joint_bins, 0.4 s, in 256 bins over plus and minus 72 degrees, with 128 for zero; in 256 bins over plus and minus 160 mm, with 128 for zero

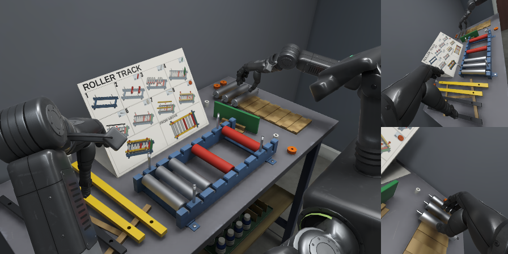R joints 111 67 -89 88 75 -49 23, 654 -406 94, 25 2 -97, 97 6 25, 38, tips 15 20 125, 21 74 126, 4 73 125, -13 74 122, -28 76 109. L joints 123 75 -62 86 119 -96 -24, 447 392 284, 11 -13 -99, -63 76 -17, 96, tips 15 12 123, 21 -106 124, 4 -106 125, -13 -107 122, -28 -104 102. Torso joints 145. Base. Camera 1 607 693, 57 -60 -56, -72 -70 2

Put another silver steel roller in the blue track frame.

123 129 128 123 126 134 128 103 128 128 128 128 128 128 128 128 128 128 128 128 128 128 128 128 128 128 128 128 128 128 255 128 128 128 128 128 128 128 128 128 128 128 128 128 128 128 128 128 128 128
